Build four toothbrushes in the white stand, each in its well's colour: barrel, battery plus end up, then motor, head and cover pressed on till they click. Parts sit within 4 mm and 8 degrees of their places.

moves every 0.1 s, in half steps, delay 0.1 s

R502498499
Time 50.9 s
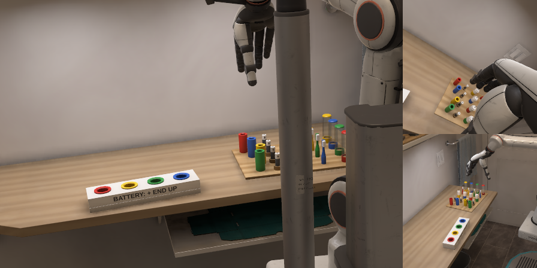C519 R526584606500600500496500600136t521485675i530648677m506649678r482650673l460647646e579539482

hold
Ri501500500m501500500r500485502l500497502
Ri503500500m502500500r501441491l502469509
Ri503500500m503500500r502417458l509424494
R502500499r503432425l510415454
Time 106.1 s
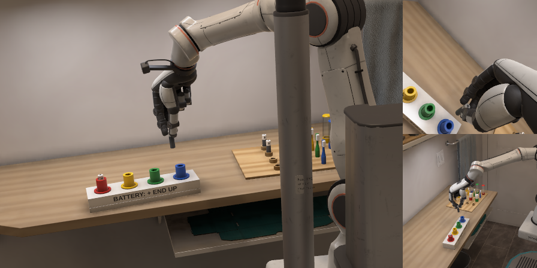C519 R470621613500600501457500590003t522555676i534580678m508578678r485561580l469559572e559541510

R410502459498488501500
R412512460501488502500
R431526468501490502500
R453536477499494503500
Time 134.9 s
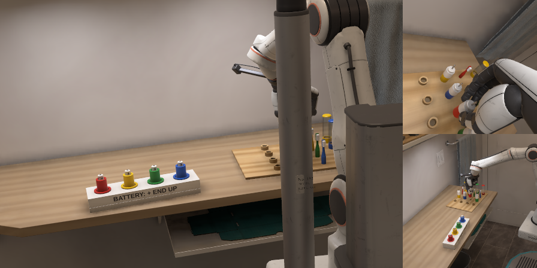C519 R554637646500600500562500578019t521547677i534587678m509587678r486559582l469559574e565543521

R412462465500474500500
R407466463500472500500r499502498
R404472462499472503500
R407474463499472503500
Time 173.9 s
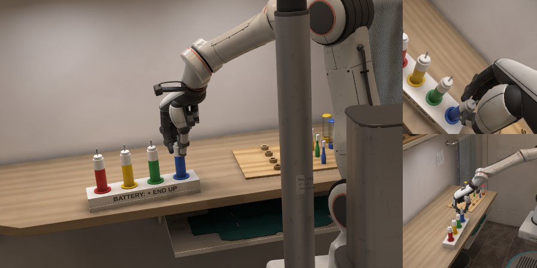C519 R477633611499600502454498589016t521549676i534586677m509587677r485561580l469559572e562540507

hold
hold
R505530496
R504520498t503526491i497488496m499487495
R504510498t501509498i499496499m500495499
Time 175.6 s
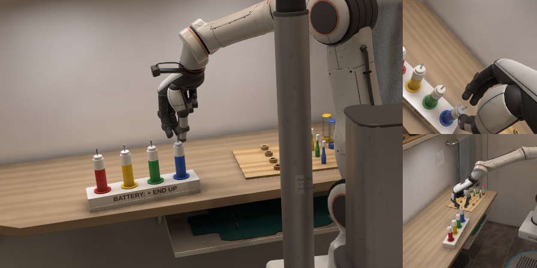C519 R477621611500600500454500589030t521541676i534593678m509592677r486557588l469555579e564539506

Rr499500503l501500503
Rm500501501r499500503l501500502
Rr500500503l500500501
hold
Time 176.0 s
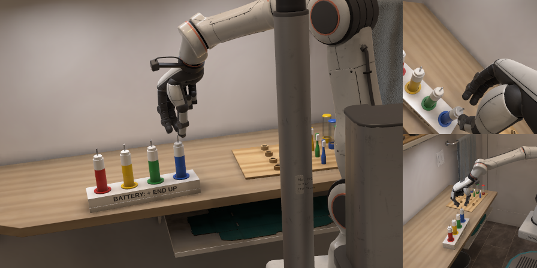C519 R477619611500600500454500589031t521540676i534593678m509593678r486557592l470556584e564539505

hold
Rt500498501i500503501m499499499
Rt500487503i499516504m498489492
R504498498t500468503i496533503m498470466
Rt500455499i492541499m500470442
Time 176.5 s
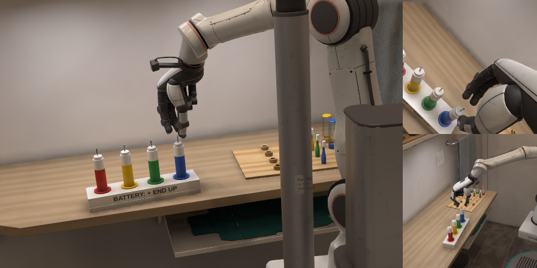C519 R477619611500600500454500589037t521536677i533599680m508590676r486557594l469555584e564539505

Rt501461497i493536496m501484448
Rt500476496i492522495m501500468
Rm501501486
Rt500497499m501500493
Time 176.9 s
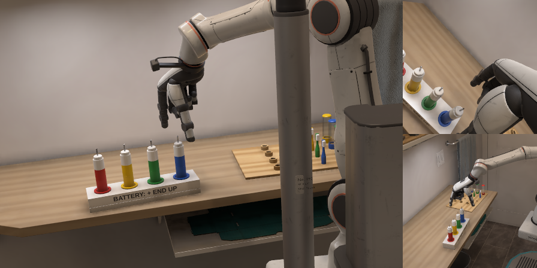C519 R477619610500600500454500589095t522487676i525646677m508562613r486557594l469555584e564539505

hold
Rm500500499
hold
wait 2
R509498505t500508502i500491502
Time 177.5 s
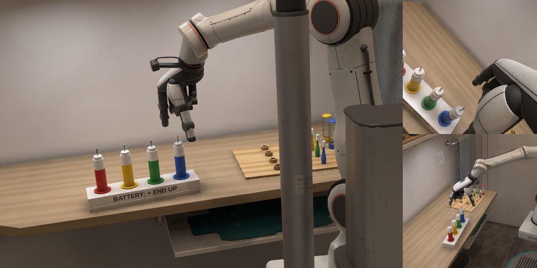C519 R477619610500600500454500589099t521485675i521648676m509562606r486557594l469555584e564539505

R517498510500502500500t500513502i500485502
R527498516500504500500t500516501i500484501
R536498521500504500500t500511500i500488500
R543498527500504500500t500509499i500489500
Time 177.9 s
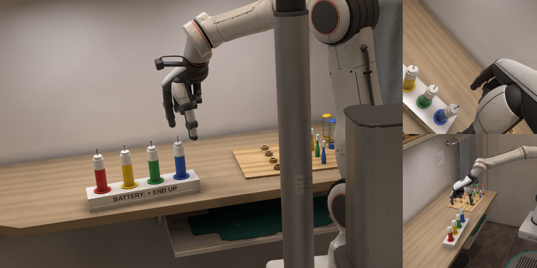C519 R481619613500600500456500590075t522500677i522631678m509562606r486557594l469555584e564539506

R549498531500506500500t500511500i500488500
R553498535500506500500t500512500i500488500
R556498536501506502500t500512500i500488500
R558498536502506499500t500510500i500488500
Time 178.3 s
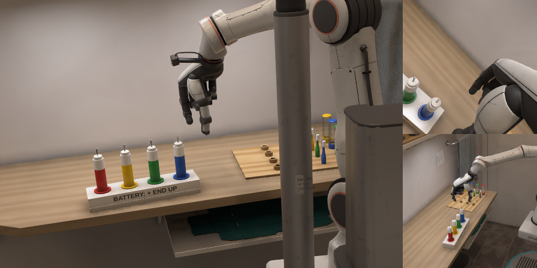C519 R492619621500600500459500591054t522513677i522616678m509562606r486557594l469555584e565539506

R558498536502508499500t500510500i500488500
R556500536500508500500t500510500i500488500
R556500536500506500500t500510500i500488500
R555500535502506499500t500510500i500488500
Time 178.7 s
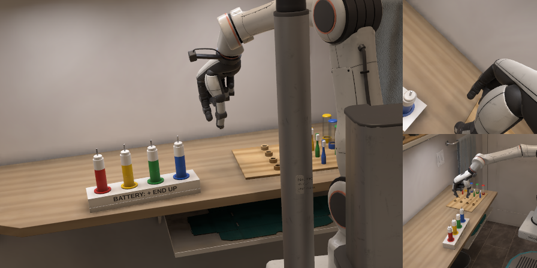C519 R505619630499600499464500593031t522528677i522599678m509562606r486557594l469555584e566540509

R555500535502506499500t500511500i500489500
R555500535502506499500t500511500i500494500
R556500536502506499500t500507500i500498500
R556500536500506500500t500508498i501490497m500500498r500500498l501500499
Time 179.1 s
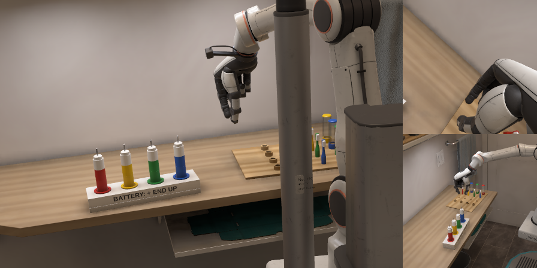C519 R516620637500600500468500595014t522539677i522589678m509562606r486557594l469555584e567540511

R556500536500506500500t500501500i500499500m500501500r499500500l501500500
R555500535502508499500t500502499i500498499
R555502535501508497500t501514496i502488496m500500498r500500498l500500498
R555502535501506497500t499501500i499502500m500499500r500500501l500500501
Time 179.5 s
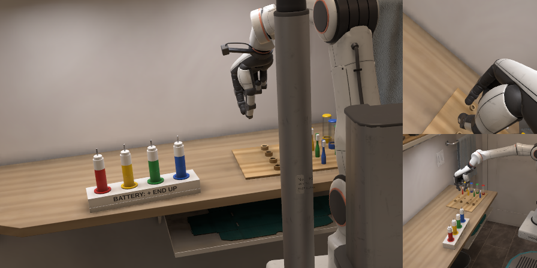C519 R527620645499600500473500596008t522544676i522585677m509562605r485557593l470555584e567541515

R556502536502506499500t500503500i500499500m500500499r501500500l501500500
R555502535502506499500t501510497i502491497m500500497r500501497l501501498
R555502535500506500500t500497501i499505501m500500501r500500501l500500501
R555504535500506500500l500500501
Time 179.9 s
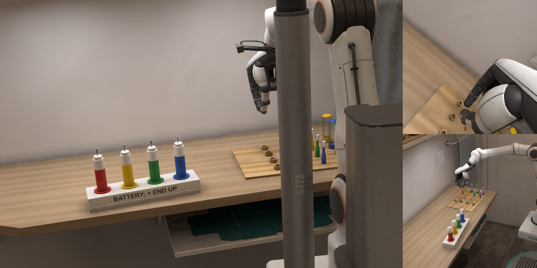C519 R539621654500600500477500597000t523555673i524575674m509562602r486558591l470556583e568542521

R555506535502506499500i498512503
R555506535502508499500
R555506535502508499500
R555506535502506499500
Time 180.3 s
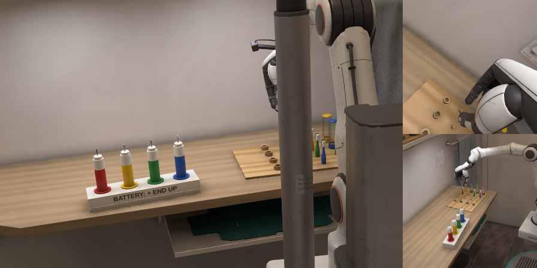C519 R551623662500600499482501598008t522545676i522588678m509562606r486557594l470556584e570544527

R552508534502506499500
R552510534502506499500
R555512535502506499500
R552516534502506499500
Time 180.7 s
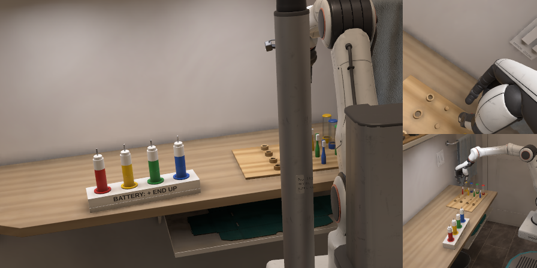C519 R564626671500600500487500599009t522545676i522588678m509562606r486557594l470556584e573548536

R550520533502506499500
R543522527502506499500
R536526521
R524526515502502499500
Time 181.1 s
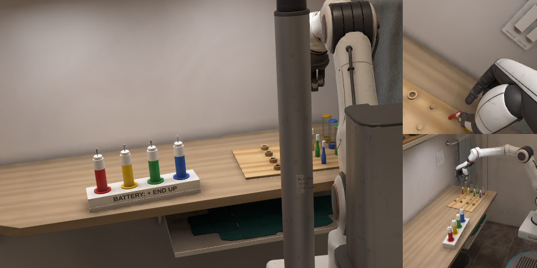C519 R573630677500600500491500600009t522545676i522588678m509562606r486557594l470556584e575551541

R515526509500502500500
R508522503
R504516498
R501508497
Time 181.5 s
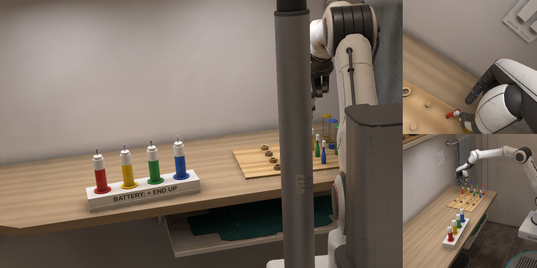C519 R576636679500600499492501600009t522545676i522588678m509562606r486557594l470556584e577554545

hold
hold
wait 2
R496504495
R492512493
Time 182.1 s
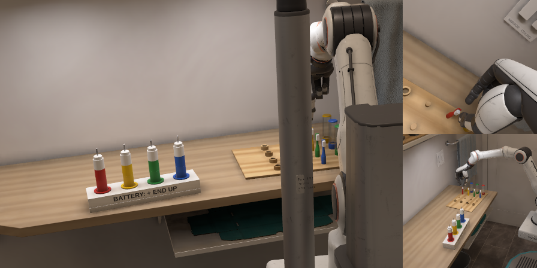C519 R576637679500600500492500600009t522545676i522588678m509562606r486557594l470556584e577554545

R493522494
R499528498t500502500i500499500
R502530499t500504500i500497500
R501520497
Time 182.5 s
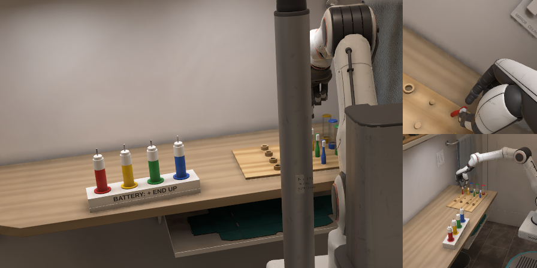C519 R575642678500600499491501600007t522546676i522587678m509562606r486557594l470556584e576554545

R501508497t500504500i500497500
Rt500503500i500497500
Rt499503500
Rt499503500i500497500
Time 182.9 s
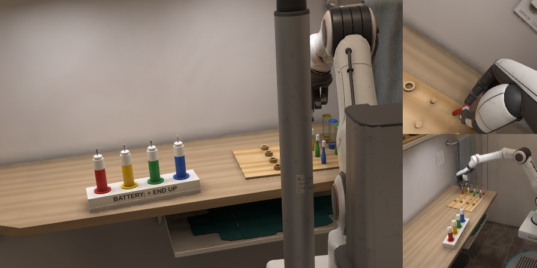C519 R575644678500600500491500600000t522551676i522583678m509562606r486557594l470556584e576554546

Rt499504500i500497500
Rt500501500i500499500r500500499
Rt501506498i501494498m500500497r500500497l500500498
Rt502512496i502489496m500499495r500500496l501500496
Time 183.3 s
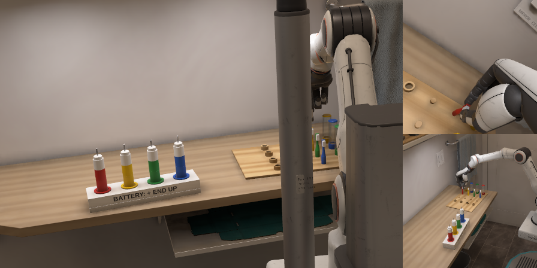C519 R575644678500600500492500600000t521552677i522582678m509562606r486557594l470556584e576554546

R499496498t502514495i502487495r500500496l501501496
R499480498t501514496i502487496m500500495r500500496l501501496
R498460496m500500495r500500496l501501496
R487448490r500501496
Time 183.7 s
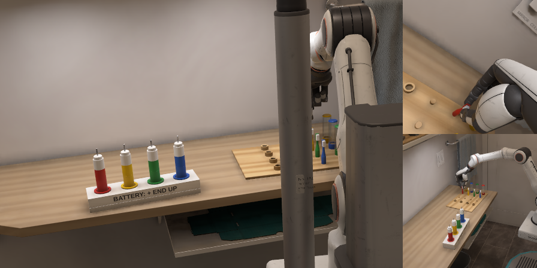C519 R575640678500600500492500600000t521553676i523581678m509562598r486557588l470557578e576554545

R469446481500498500500m500500496r500501496l500501497
R445444470500494500500m500500496r500501496l500501497
R425448459500490500500
R415454453500490500500m500500496r499501497l500501497
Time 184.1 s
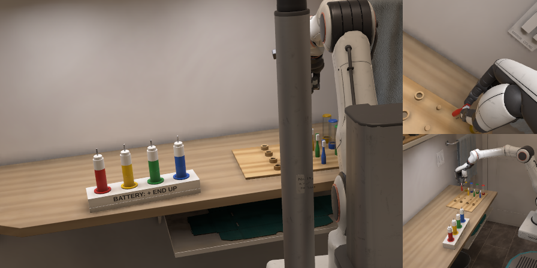C519 R566630674500600500489500599000t521553676i523581678m509562594r486558583l470558575e574550540

R413460452500490500500
R412462450498490501500m500501497r499502498l500501498
R412466450498490501500
R409466449498490501500m500502498r500502499
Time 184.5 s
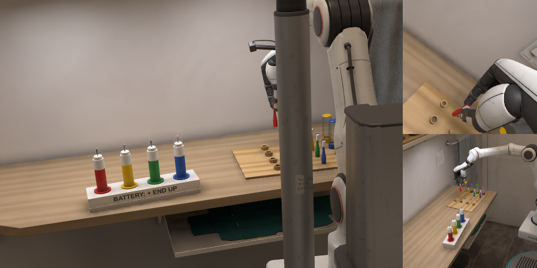C519 R544621662500600501481499598000t521553676i523581678m510563590r486560580l469559572e569545528

R412468450498490501500
R410468451498490501500
R410470451498490501500
R409470449499488503500
